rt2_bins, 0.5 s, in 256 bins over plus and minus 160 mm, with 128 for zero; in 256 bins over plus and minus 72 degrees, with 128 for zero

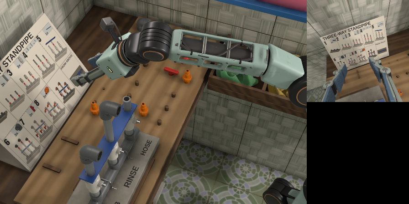R 682 304 350, 71 14 -69, 19 -98 0, 65. Base. Camera 68 777 1156, 40 -48 -78, -77 -63 0

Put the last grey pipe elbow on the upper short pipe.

0 172 55 88 129 120 120 135 128 128 128
